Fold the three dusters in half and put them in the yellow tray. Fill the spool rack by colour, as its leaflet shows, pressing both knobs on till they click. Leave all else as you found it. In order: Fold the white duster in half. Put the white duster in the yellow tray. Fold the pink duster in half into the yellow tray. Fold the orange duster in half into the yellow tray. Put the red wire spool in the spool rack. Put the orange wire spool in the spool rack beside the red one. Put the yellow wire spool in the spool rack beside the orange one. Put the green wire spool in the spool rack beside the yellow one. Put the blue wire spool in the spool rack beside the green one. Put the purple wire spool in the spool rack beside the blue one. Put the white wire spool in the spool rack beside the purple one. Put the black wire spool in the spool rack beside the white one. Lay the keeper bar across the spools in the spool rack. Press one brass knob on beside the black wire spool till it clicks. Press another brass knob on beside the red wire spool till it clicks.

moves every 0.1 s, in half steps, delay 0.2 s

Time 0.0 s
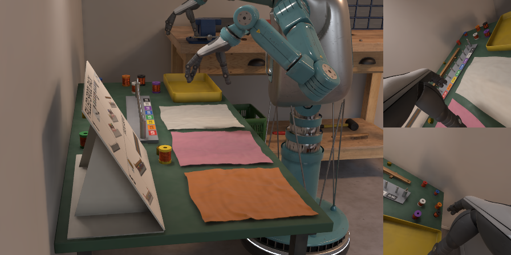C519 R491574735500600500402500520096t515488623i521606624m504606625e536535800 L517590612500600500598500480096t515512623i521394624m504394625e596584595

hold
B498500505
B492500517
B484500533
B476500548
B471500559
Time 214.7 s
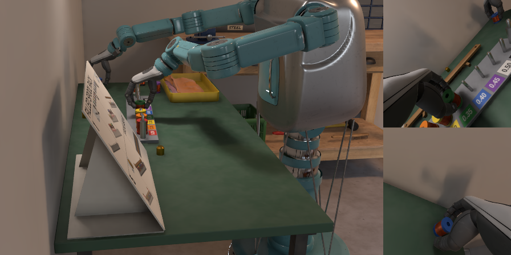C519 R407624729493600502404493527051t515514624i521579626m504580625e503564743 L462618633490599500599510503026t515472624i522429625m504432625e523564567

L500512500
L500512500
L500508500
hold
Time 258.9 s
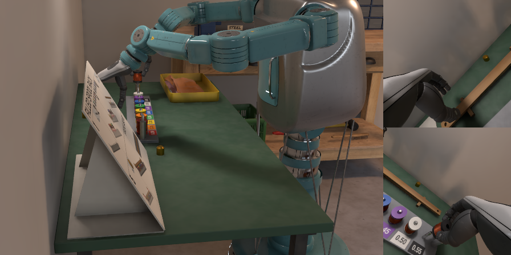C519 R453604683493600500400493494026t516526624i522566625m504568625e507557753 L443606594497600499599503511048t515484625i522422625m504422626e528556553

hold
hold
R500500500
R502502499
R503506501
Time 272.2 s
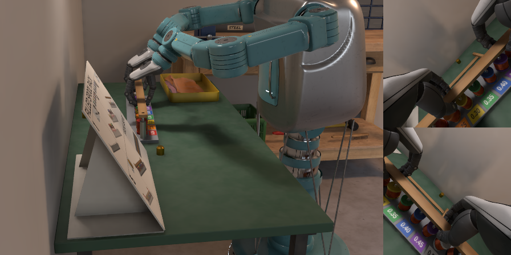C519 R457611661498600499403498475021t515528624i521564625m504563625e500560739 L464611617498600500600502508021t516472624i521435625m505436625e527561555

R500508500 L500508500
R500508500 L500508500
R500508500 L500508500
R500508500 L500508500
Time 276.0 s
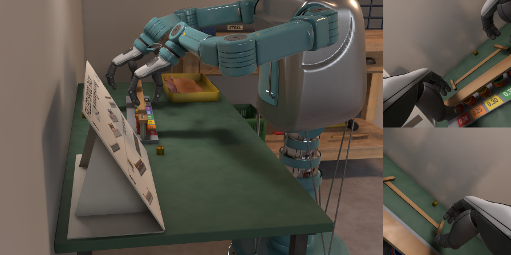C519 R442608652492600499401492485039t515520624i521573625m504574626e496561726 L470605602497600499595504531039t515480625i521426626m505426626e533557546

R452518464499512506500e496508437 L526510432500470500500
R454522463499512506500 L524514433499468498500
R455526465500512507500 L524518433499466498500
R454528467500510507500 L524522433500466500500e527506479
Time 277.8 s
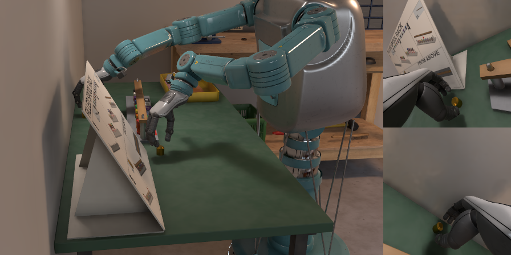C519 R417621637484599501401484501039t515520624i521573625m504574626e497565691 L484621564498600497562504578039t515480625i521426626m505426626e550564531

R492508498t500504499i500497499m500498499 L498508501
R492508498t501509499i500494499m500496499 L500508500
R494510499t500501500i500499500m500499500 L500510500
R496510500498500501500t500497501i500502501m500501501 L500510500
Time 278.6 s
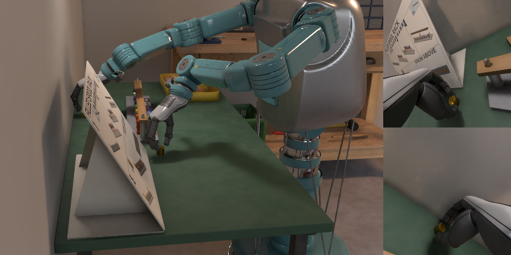C519 R415625637484599500401484501032t515524624i521570626m504570626e498566688 L484625564498600497562504578033t515477625i521429626m505429626e550565532

R500510500 L498510501
R500510500 L500510500
R500510500 L502510499
R500510500 L500510500
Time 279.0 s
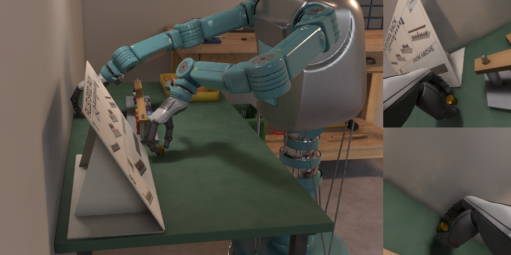C519 R415627637484599500401484501032t515523624i521570626m504571626e499567686 L484627564498600497562504578033t515477625i521429626m505429626e550566532

L500506500
R500500500 L500498500
hold
hold
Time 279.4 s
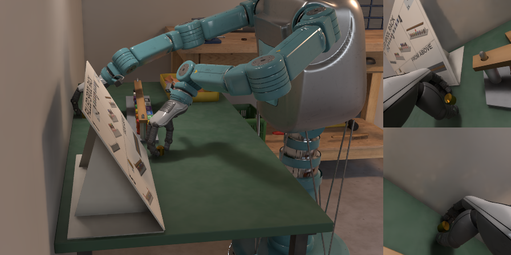C519 R415628637484599500401484501032t515523624i521570626m504571626e500568685 L484628564498600497562504578033t515477625i521429626m505429626e550567532

L500500500
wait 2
Rt500502500i500497500m500497500 Lt500498500i500503500m500503500
Rt500505500i500494500m500494500 Lt500495500i500506500m500506500
Ri500494500 Lt500495500
Rt500504500i500494500m500494500 Lt500495500i500506500m500506500
Rt500504500i500494500m500494500 Lt500495500i500506500m500506500
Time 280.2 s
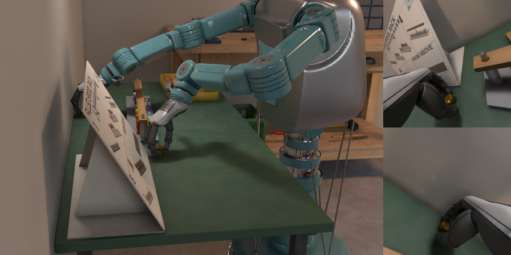C519 R415628637484599500401484501028t515525624i521568626m504568626e499568685 L484628564498600497562504578029t515475625i521432626m505432626e550567532

Rt500504500i500498499m500494499 Lt500495500i500506500m500506500
Rt500504500m500494499 Lt500495500m500506500
Rt500501500i500497500m500499500 Lt500496499i499503499m500501499
Rt500506498i500493499m500498499 Lt501489497i499506498m500502498
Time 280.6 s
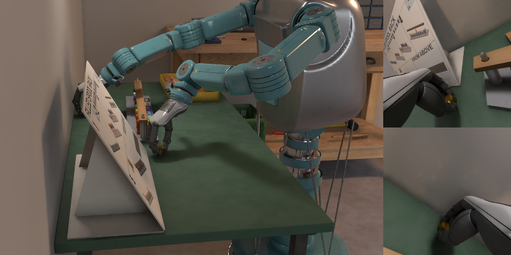C519 R415628637484599500401484501017t515529624i521562626m504561626e500568685 L484628564498600497562504578017t515471625i522438626m505439626e550567532

Rt501511497i500490498m500497499 Lt501483494i499509496m500504497
Rm501496498 Lt501483494i499510496
Rt501512497i499491497m501496498 Lt501486496m500506498
Ri499491497 Lt501489497i500509498
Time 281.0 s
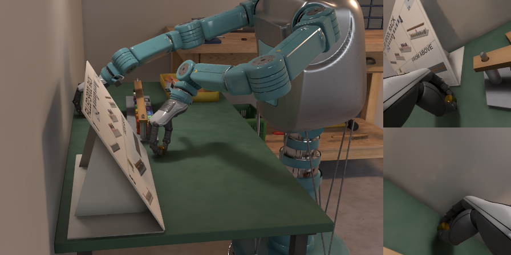C519 R415628637484599500401484501015t515530624i521561626m504560625e500568685 L484628564498600497562504578015t515469625i521439626m504439625e550567532

Rt501513497
Rt501513496m500496499 Lm500505498
Ri500491497 Li499508497
Rt501513496i500490497
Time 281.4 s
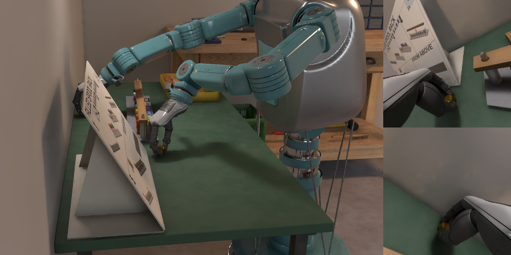C519 R415628637484599500401484501015t515530624i521560626m504559625e499568685 L484628564498600497562504578014t515469624i522440626m504440625e550567532

Rt501514496
hold
Rm500495498
hold
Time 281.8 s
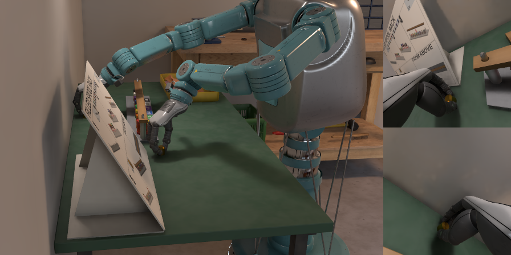C519 R415628637484599500401484501014t515530624i522560626m504559626e499568685 L484628564498600497562504578014t515469624i521440625m504440625e550567532

Rt502515496i499489496
R502496499 L500496500
R504484500 L500488500
R506470501t502516495 L502478499
R509456504 L503468501
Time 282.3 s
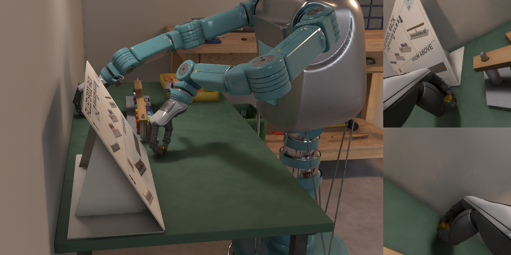C519 R415628636484599500401484501014t515530624i522560626m504559625e499568685 L484628564498600497562504578014t515469624i521440625m504440625e550567532

R515446505 L503458501t500487496
R517438508 L503452501t500485496i499509497m501505498
R521438515 L503450501t500484495i499510497m501506498
R527446528 L503450501t501483495i499511497
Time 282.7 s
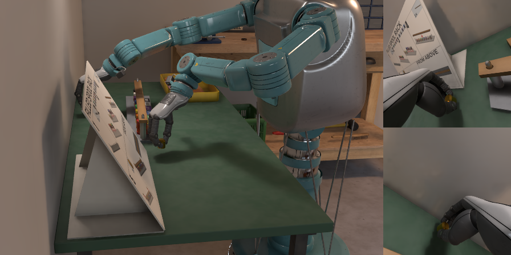C519 R417619637484599500401484501014t515530624i522560626m504559625e497565692 L484621564497600497562504578014t515469624i521440625m504440625e550565531

R531460542499498498500 L498448504
R533474553e495486579 L495452510i499511496m500507497e488476503
R533484557 L491460515500506500500e486476504
R535490561502498499500 L489472516499514498500
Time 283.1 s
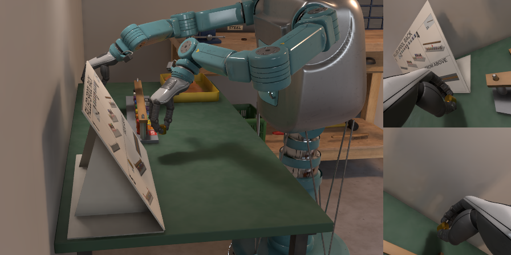C519 R423608642484599500401484501014t515530624i522560626m504559625e494562705 L484611564497600497562504578014t514469624i521440626m504439626e550561530

R535494561 L486484516499522498500
R532492560 L484488517500524500500
R535492561 L484492519500524500500
R535492561 L480494522501522502500
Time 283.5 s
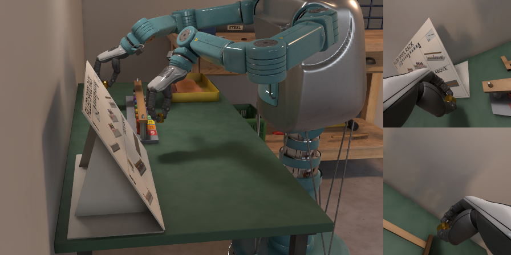C519 R430605655484599500401484499014t515530624i522560626m504559625e495560722 L482604567498600497569504572014t514469624i521440626m504440626e548557531

R532492560499498498500e521490567 L480494524501522502500
R532492560 L480496524500524500500
R532492560500498500500 L480496524500524500500
R535492561 L479498523500524500500
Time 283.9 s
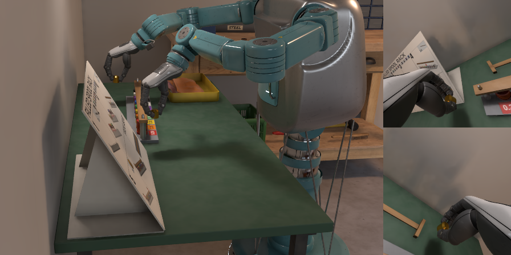C519 R437604667484599499401484499014t515530624i522560626m504559625e498560736 L478603572497600498580504560014t514469624i521440626m504440626e547557531

R532492560 L479496523500524500500
R534494559 L480496524500522500500
R532500555502498499500 L480498524501522502500
R528508546 L483500525503522501500
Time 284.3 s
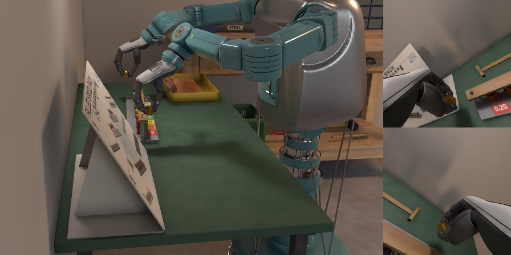C519 R444602680484599499401484498014t515530624i522560626m504559625e505558749 L474602577497600498589504545014t514469624i521440626m504440626e546556533

R522514536t503516495i498489496 L485504526502518499500
R516516526 L488510526
R509512515 L491512527
L494510520e487500513
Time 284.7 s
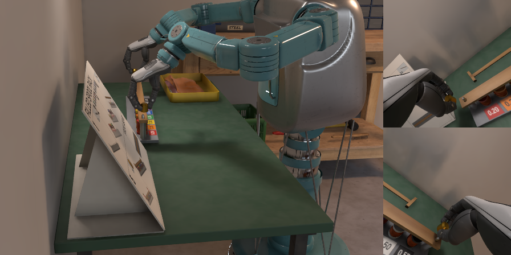C519 R450603690484599499401484497014t515530624i522560626m504559625e512558759 L470602582497600499595503531014t514469624i521440626m504440626e544557534

L497508514
R500500500
hold
hold
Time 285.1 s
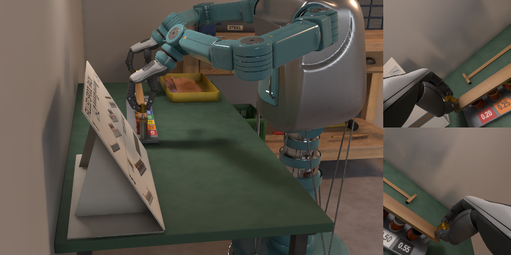C519 R451605692484599500401484497014t516530624i521560626m504559625e513558760 L469605587497600499595503530014t514469624i521440626m504440626e541557537

hold
L503500501499500503500
L503502501498500504500
L501504502498500504500
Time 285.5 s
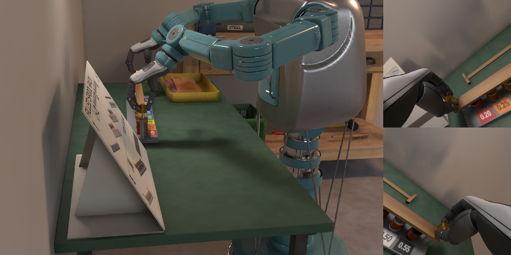C519 R451605692484599500401484497014t516530624i521560626m504559625e513558760 L469605587497600499595503530014t514469624i521440626m504440626e541557537

L500504500497500507500
Rt501516495
L502504499498500504500
L500504500
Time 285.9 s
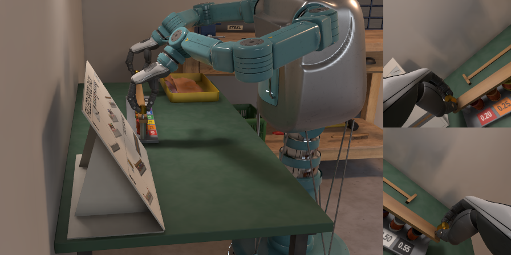C519 R451605692484599500401484497014t516530624i521560626m504559625e513558760 L469606587493600497595508530014t514469624i521440626m504440626e541558537

L500506500
L500504500
L500504500
L500504500
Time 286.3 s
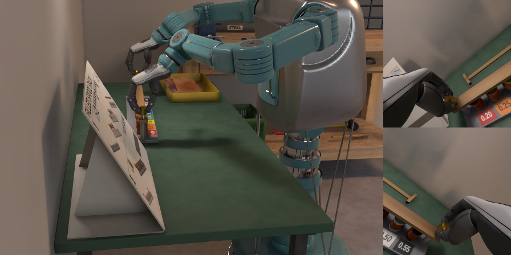C519 R451605692484599500401484497014t516530624i521560626m504559625e513558760 L469607587492600497595509530014t514469624i521440626m504440626e541559537

L500504500
Rt500516495 L500504500
L500504500
L500506500
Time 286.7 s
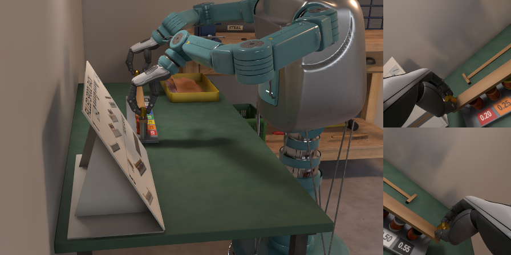C519 R451605692484599500401484497014t516530624i521560626m504559625e513558760 L469607587492600497595509530014t514469624i521440626m504440626e541559537

L500504500
L500504500
L500504500
L500504500
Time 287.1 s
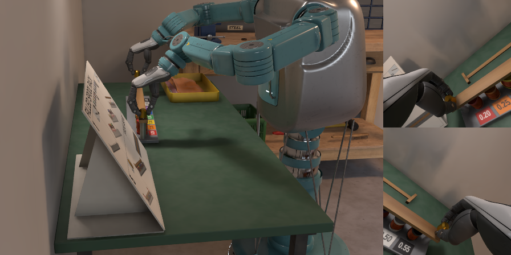C519 R451605692484599500401484497014t515530624i521560626m504559625e513558760 L469608587492600497595509530014t514469624i521440626m504440626e541560537

L500504500
L500504500
L502506499
hold
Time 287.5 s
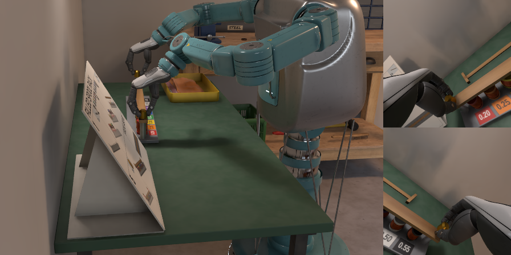C519 R451605692484599500401484497014t515530624i521560626m504559625e513558760 L469609587492600497595509530014t514469624i521440626m504440626e541560537

hold
L500508500t503476491i499515494m501509496
L500514500t504467486i499521491m501512495
L502518499t505467485m501512494
L501520497
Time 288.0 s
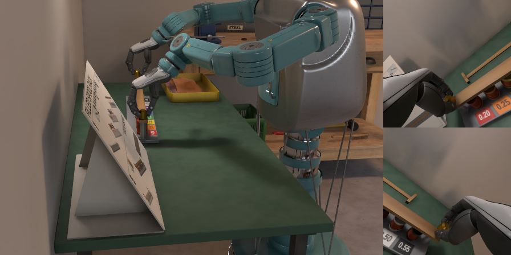C519 R451605692484599500401484497014t515530624i521560626m504559625e513558760 L469609587491600497595509530013t515468624i521441625m504440625e541560537

L501522497m501513494
L501522497
L499522498
L499522498
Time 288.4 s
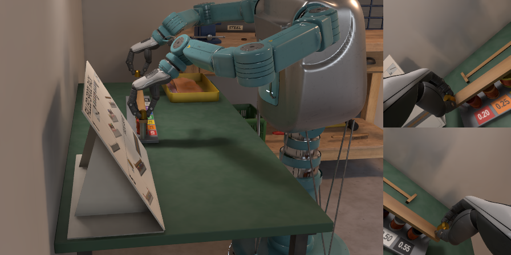C519 R452605692484599500401484497014t515530624i521560626m504559625e514558760 L469610587491600497595510530011t515467624i522442625m504440625e542561537

L501524497i498520491m500512495
hold
hold
L498522497i493509495
hold
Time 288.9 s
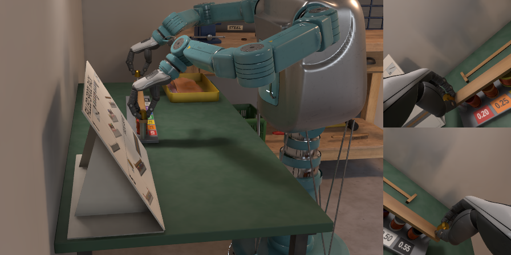C519 R452605692484599500401484497014t515530624i521560626m504559625e513558760 L469611587491600497595509530006t516466623i527450623m503439625e542561537

L497522495
L497524492t504471487i496513493
hold
hold
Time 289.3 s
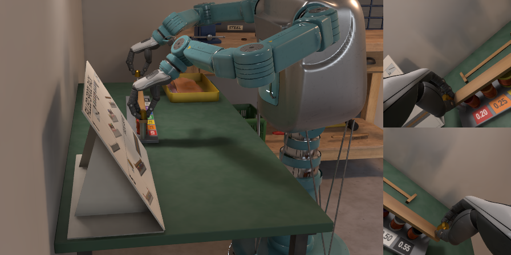C519 R452605692484599499401484497014t515530624i521560626m504559625e514558760 L469611588491600497595510529007t514465623i523448623m502438625e541562538

L499520491t504475490i497509496m502512496
L499516491t503479493i497507497m502511497
L498510489t503482494i497505498m502510497
L498504489t503484495i498505498
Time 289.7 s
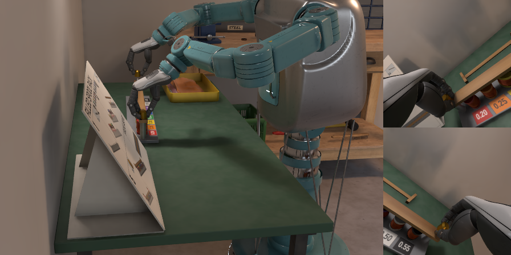C519 R452605692484599499401484497014t515530624i521560626m504559625e513558760 L469611588491600497595510529007t514465623i523448623m502438625e541562538

L498498489t503486495i499504498m502509497
L500494488t503486496
L500488488t502487496i499503498
L498486489t502489497i499502499m501509497
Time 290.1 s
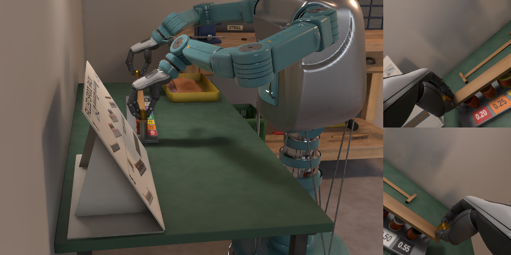C519 R451605692484599500401484497014t515530624i521560626m504559625e513558760 L469611588492600497595509529009t514466623i521447624m503437626e541561538

L498488489t502490497i499503499
L498492489
R502500499 Lt501489496i499505498
hold
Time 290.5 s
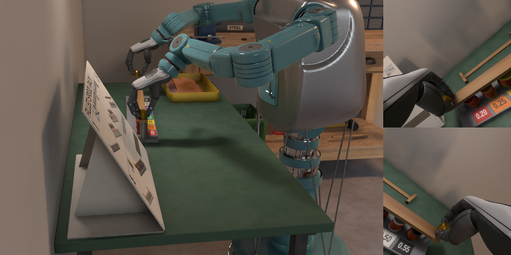C519 R451605692484599500401484497014t515530624i521560626m504559625e513558760 L469610588492600497595508529010t515466624i522445624m503436627e541561538

hold
L502500499500500500500
hold
hold
L501498497
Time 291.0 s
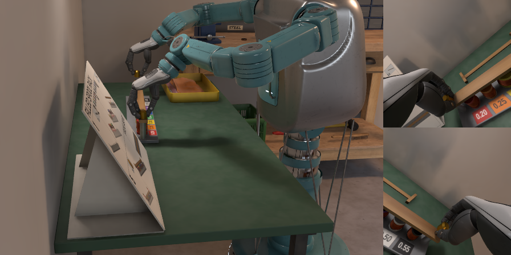C519 R451605692484599500401484497014t515530624i521560626m504559625e513558760 L469610588492600497595508529010t515466623i522446624m503437627e541561538

L500500500500500500500
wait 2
Rt500516495
Lt501492498i499503499m501508497
Lt500497499i500501499m500503499
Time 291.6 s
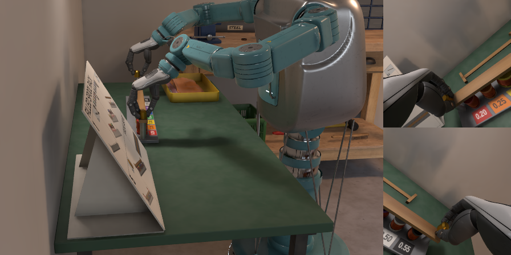C519 R451605692484599500401484497014t515530624i521560626m504559625e513558760 L469610588492600497595508529009t514466623i522446624m503436627e541562538

Lt500501500i500499500m500499500
Lt500501500i500498500
Lt500502500i500498500m500498500
Lt500502500i500497500m500498500
